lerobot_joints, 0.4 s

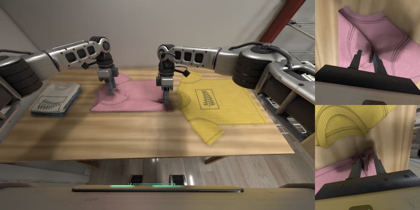R joints 80 6 -100 55 -74 92 -44, 450 -39 853, -42 -1 -91, -91 -2 42, 34. L joints 76 27 -87 53 90 -95 -63, 514 232 854, -30 -1 -95, 95 2 -30, 34. Torso joints 420. Base. Head 0 54. Camera 113 0 1283, 58 0 -81, 0 -100 0
{"right_j1.pos": 79.7, "right_j2.pos": 6.5, "right_j3.pos": -99.9, "right_j4.pos": 55.0, "right_j5.pos": -73.9, "right_j6.pos": 92.2, "right_j7.pos": -43.7, "right_grip.pos": 31, "left_j1.pos": 75.9, "left_j2.pos": 27.4, "left_j3.pos": -87.2, "left_j4.pos": 53.3, "left_j5.pos": 90.3, "left_j6.pos": -95.2, "left_j7.pos": -63.0, "left_grip.pos": 31, "t1.pos": 419.7, "forward.pos": 0.0, "left.pos": 0.0, "turn_left.pos": 0.0, "pan.pos": 0.1, "tilt.pos": 54.4}

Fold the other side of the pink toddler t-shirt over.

{"right_j1.pos": 83.5, "right_j2.pos": 8.9, "right_j3.pos": -101.8, "right_j4.pos": 61.3, "right_j5.pos": -77.6, "right_j6.pos": 85.1, "right_j7.pos": -40.3, "right_grip.pos": 31, "left_j1.pos": 77.2, "left_j2.pos": 31.0, "left_j3.pos": -86.5, "left_j4.pos": 60.9, "left_j5.pos": 86.1, "left_j6.pos": -89.2, "left_j7.pos": -59.1, "left_grip.pos": 31, "t1.pos": 420.5, "forward.pos": -0.1, "left.pos": 0.0, "turn_left.pos": 0.0, "pan.pos": 0.1, "tilt.pos": 54.4}
